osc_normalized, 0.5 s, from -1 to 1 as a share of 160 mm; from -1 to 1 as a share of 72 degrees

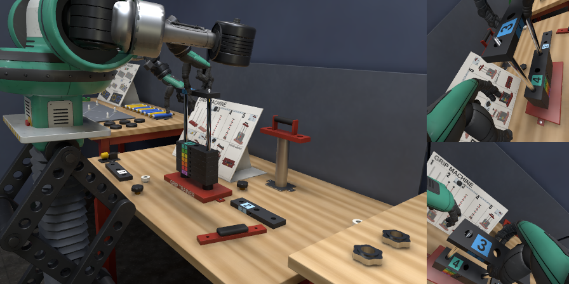R 436 64 344, 4 0 -100, 100 0 4, 42, tips 14 21 124, 23 79 125, 6 79 125, -10 43 56, -22 42 51. L 463 223 250, -1 0 -100, -72 70 0, 65, tips 15 -7 125, 24 -87 125, 7 -86 126, -10 -40 66, -21 -39 60. Base. Camera -227 -940 483, 57 78 -25, 81 -59 2

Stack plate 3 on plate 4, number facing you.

[-0.003, 0.000, -0.402, 0.000, 0.000, 0.000, 0.42, 0.000, 0.000, 0.000, 0.000, 0.000, 0.000, 0.000, 0.000, 0.000, 0.000, 0.000, 0.000, 0.000, 0.000, 0.000, 0.000, 0.000, 0.000, 0.000, 0.000, 0.000, -0.35, 0.000, 0.000, 0.000, 0.000, 0.000, 0.000, 0.000, 0.000, 0.000, 0.000, 0.000, 0.000, 0.000, 0.000, 0.000, 0.000, 0.000, 0.000]
